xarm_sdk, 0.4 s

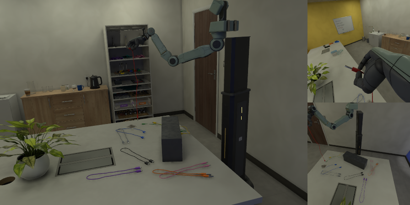R 627 539 1501, -27 65 -71, 92 38 0, 0, tips 22 44 128, 24 69 130, 8 54 76, -13 51 67. Base. Camera -1241 1668 1574, 78 -57 -26, -60 -80 -5
arm.set_servo_cartesian([627.0, 539.5, 1500.8, 180.0, -44.9, 112.6])
arm.set_gripper_position(0)
arm.move_thumb(22.0, 43.8, 127.8)
arm.move_index(24.3, 69.4, 130.1)
arm.move_middle(8.1, 53.7, 75.8)
arm.move_ring(-13.4, 51.3, 67.2)
base.move(0.0, 0.0, 0.0)

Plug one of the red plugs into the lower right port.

arm.set_servo_cartesian([626.9, 539.4, 1500.9, 180.0, -44.9, 112.6])
arm.set_gripper_position(4)
arm.move_thumb(23.6, 55.6, 121.7)
arm.move_index(26.1, 58.3, 123.9)
arm.move_middle(8.2, 53.4, 76.6)
arm.move_ring(-13.4, 51.2, 67.9)
